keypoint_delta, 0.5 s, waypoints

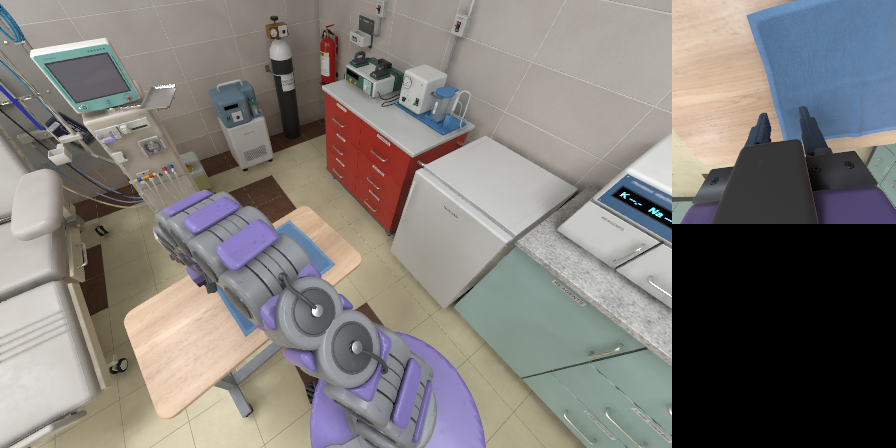R -377 783 362, -2 100 0, 75 1 66, 42. Base. Head -22 52. Camera 1749, 0 79 61, 100 0 0

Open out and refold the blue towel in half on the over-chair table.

R493494479502501502502499502 B500500500
